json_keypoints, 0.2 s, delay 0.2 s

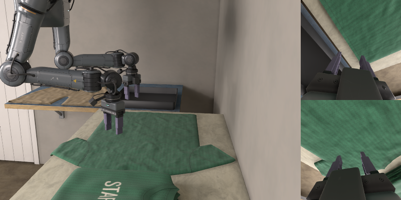R 272 -248 90, 0 0 -100, 62 -79 0, 59. L 391 210 103, 0 0 -100, -83 -55 0, 59. Base. Camera 243 -1421 546, 15 95 -27, 99 -15 0
{"right": {"points": [271.6, -248.3, 209.7, 247.6, -217.1, 89.6, 296.3, -279.3, 89.7]}, "left": {"points": [391.1, 210.3, 222.7, 358.4, 188.6, 102.6, 424.3, 232.1, 102.8]}, "base": [0.0, 0.0, 0.000]}

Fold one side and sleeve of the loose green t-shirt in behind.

{"right": {"points": [203.1, -250.8, 200.4, 176.8, -228.1, 80.4, 230.3, -273.3, 80.5]}, "left": {"points": [350.3, 213.1, 210.4, 317.1, 203.2, 90.3, 384.3, 222.9, 90.6]}}
